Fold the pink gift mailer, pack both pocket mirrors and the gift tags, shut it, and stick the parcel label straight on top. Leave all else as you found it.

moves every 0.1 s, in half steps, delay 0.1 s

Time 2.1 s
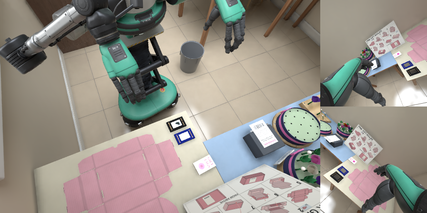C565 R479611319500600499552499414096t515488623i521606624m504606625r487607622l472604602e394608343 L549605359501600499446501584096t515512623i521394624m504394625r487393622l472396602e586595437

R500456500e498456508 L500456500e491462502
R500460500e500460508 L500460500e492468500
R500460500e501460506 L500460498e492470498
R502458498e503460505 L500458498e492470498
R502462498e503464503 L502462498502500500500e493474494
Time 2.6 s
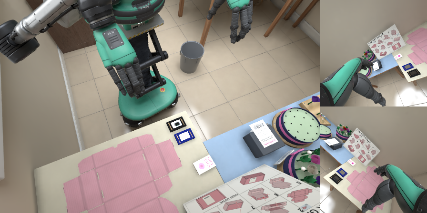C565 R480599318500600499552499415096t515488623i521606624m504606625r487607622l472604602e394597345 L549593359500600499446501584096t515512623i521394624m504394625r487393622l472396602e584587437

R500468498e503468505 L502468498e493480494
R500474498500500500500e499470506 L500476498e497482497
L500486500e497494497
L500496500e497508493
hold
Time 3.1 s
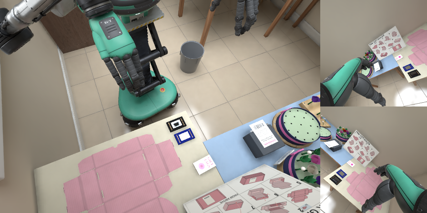C565 R480595318500600500552500415096t515488623i521606624m504606625r487607622l472604602e394591346 L549589359500600500446500584096t515512623i521394624m504394625r487393622l472396602e583584436

hold
hold
hold
B501500497
B505498487
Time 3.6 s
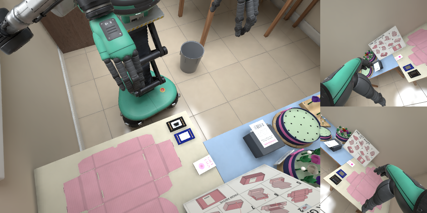C565 R479595318500600500552500414096t515488623i521606624m504606625r487607622l472604602e394591346 L549589358500600500447501585096t515512623i521394624m504394625r487393622l472396602e583585435

B512495472
R499500494502500500500 B518492456
B524490443
B527488433
B529487429
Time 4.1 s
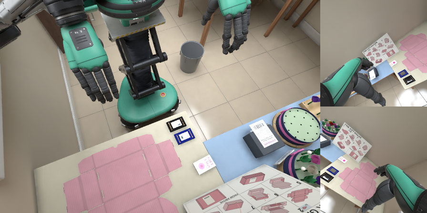C565 R456595306500600500534500406096t515488623i521606624m504606625r487607622l472604602e380591349 L532589332500600500464500593096t515512623i521394624m504394625r487393622l472396602e581585406

B528487430
B526488436
L499498504 B521490447
B516493461
B509496477
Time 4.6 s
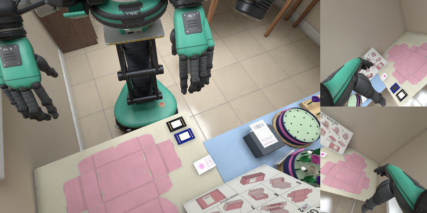C565 R431595298500600501517500401096t515488623i521606624m504606625r487607622l472604602e362591357 L510589310500600500481500598096t515512623i521394624m504394625r487393622l472396602e571584371

hold
hold
hold
hold
hold
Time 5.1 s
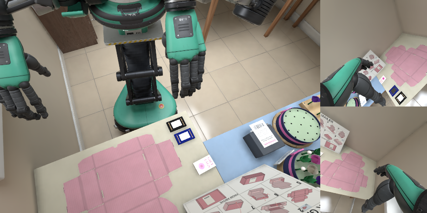C565 R429595299500600500515500401096t515488623i521606624m504606625r487607622l472604602e361591357 L509589310500600499483501598096t515512623i521394624m504394625r487393622l472396602e570584368

hold
hold
hold
Rt513505501i501509496m500510498r499509497l498505497
Rt520511501i502507497m500517495r498516493l496505497
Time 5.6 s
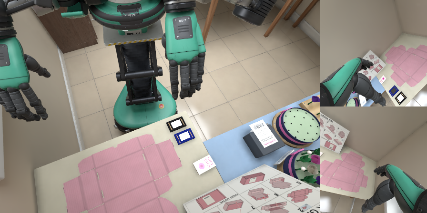C565 R430595299500600500515500401096t523491624i522609623m504612624r487612620l471607601e361591357 L509589310500600499483501598096t515512623i521394624m504394625r487393622l472396602e570585368

Rt517512500i503507497m501516495r497516493l495504497
Rt512512499i502507497m501516493r497515492l496504497
Rt508507499m500516492r498514490l497504497
Rt506504498i501506496m500515491r498514489
Rt507501498i501506496m500511493r499513488l498504496
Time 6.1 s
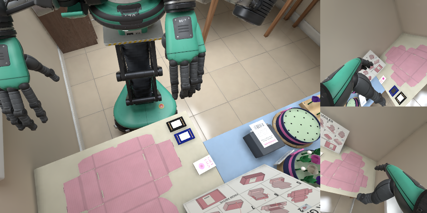C565 R429595299500600500515500401096t540505623i524617619m504637614r483635606l466612597e361591357 L509589310500600499483501598096t515512623i521394624m504394625r487393622l472396602e570585368

Rt508500498i501507496m500508495l499504496
R500500500t508500498i501511493m500505497r500505495l499504496 L500500500
Ri501509494m500505497
Rt503498499i500506495m500505497l499504496
Rt503497499i500506495m500504496l499504496
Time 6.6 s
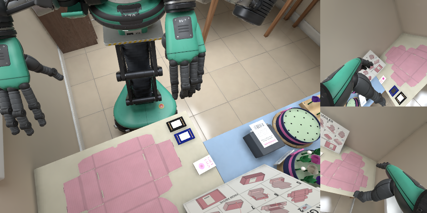C565 R429595299500600500515500401096t551503620i525629611m504649606r483645598l465614595e361591357 L509589310500600499483501598096t515512623i521394624m504394625r487393622l472396602e570585368

Rt503497499i500506495m500505496 Lt513495501i501491496m500508500r500505500l500505503
Rt503497499m500504496l498504496 Lt514487502i502493497m500517501r500514502l499512506
Rt503497499i501505495 Lt509474503i503493497m499517501r498517503l496515507
Rt503496499i501505495l498504496 Lt501463502i502493497m498512502r496517502l497515506
Rt503496499i501505495l499504496 Lt500461496m500516498r497517500l498515504
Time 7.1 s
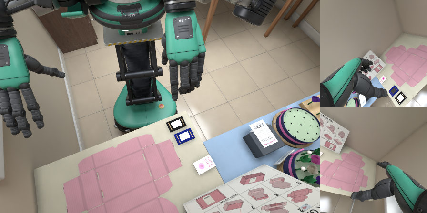C565 R429595299500600500515500401096t555498618i526635607m504653602r483645598l464616593e361591357 L509589310500600499483501598072t527486627i524387621m503412627r485411624l468411610e570585368

Rt503497498l499504496 Lt502460489i501494496m501516497r500516499l499515503
Rt503498498i500505494l499504496 Lt502463483i501494496m502516496r502516498l501515502
Rt503498498i500505494l499504496 Lt502467478i501493495m501515495r502516497l503514500
Rt504498499l499504495 Lt501472475i501489493m501514494r502515496l505514499
Rt504498499i501505494l499503495 Lt501480477i501489492m500514493r502515495l505513498
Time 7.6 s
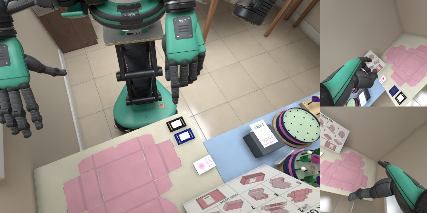C565 R429595299500600500515500401096t561494616i526640601m504653602r483645598l462622587e361591357 L509589310500600499483501598003t529424598i525373612m505440619r487440620l472438612e570585368

Rt504499499i501505494l498503495 Lt501489486i501490492m500513492r502514494l505513497
Rt506503497i501505494 Li501492493m500512492r502514493l505513496
Rt508505497l499503495 Li501491491m500511491r502513492l505513495
Lt504500499i501491491m501511490r502512491l504512494
R502500500500500498500t504501498l499503496 Lm500510490r501511490l503512494
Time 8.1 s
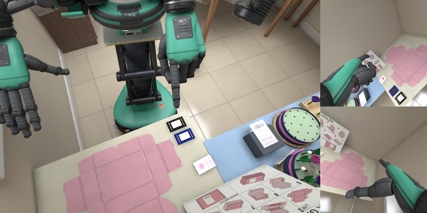C565 R430595299500600500515500401096t570497612i527646594m504653602r483645598l462624585e361591357 L509589310500600499483501598000t533417587i527358599m505459604r490462607l476457606e570585368

R510504502503498495500t505501497 Lt505500499m500509489r501510490l505509494
R520508504507494489500t505501497i500499500 Lt505500499i500499499m500508489r501509489l507508494
R531512507510492482500l500499500 Li500499498m500507488r501509489l507505495
R541514509514490474500t504500498i500498502 Lt496501501m500506488r501508488l505502496
R552516514518490467500t504500498 Lt492500501i500498497m500503490r501505490l505501497
